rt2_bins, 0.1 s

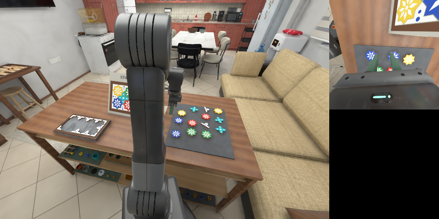R 468 -179 145, 3 8 -100, 96 -29 0, 34. Base. Camera -86 -19 633, 75 -16 -64, -21 -98 0

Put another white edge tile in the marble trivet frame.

0 130 111 126 127 128 130 177 128 128 128
